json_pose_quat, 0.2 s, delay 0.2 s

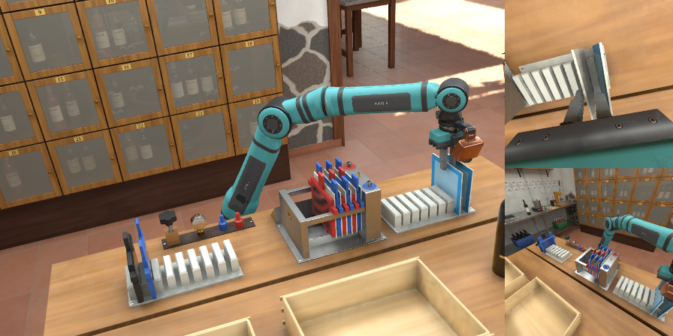R 435 709 1050, 0 0 -100, -20 98 0, 20. Base. Camera 1771 101 1829, -89 1 -46, 7 99 -12
{"arm": {"position": [0.435, 0.709, 1.050], "rotation": [0.001, 0.100, -0.995, 0.000], "gripper": 0.020}, "base": [0.000, 0.000, 0.000]}

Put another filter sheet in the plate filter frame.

{"arm": {"gripper": 0.000}}
